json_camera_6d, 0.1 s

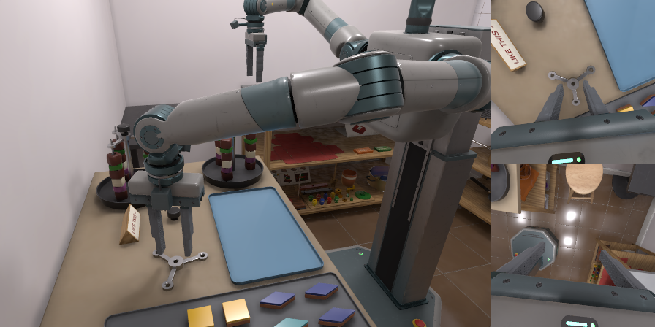R 35 -357 1310, 0 90 44, -25 -43 87, 128. L -146 173 661, 0 90 44, 100 4 -8, 45. Base. Camera 496, 1 -90 -44
{"right": {"position": [0.035, -0.357, 1.310], "rotation": [-0.968, 0.107, -0.226, -0.250, -0.428, 0.869], "gripper": 0.128}, "left": {"position": [-0.146, 0.173, 0.661], "rotation": [0.087, -0.442, 0.893, 0.996, 0.042, -0.076], "gripper": 0.045}, "base": [0.000, 0.000, 0.000]}

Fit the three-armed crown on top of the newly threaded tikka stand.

{"right": {"position": [0.035, -0.357, 1.310], "rotation": [-0.968, 0.107, -0.225, -0.249, -0.428, 0.869], "gripper": 0.128}, "left": {"position": [-0.146, 0.198, 0.672], "rotation": [0.087, -0.442, 0.893, 0.996, 0.042, -0.076], "gripper": 0.045}, "base": [0.000, 0.000, 0.000]}
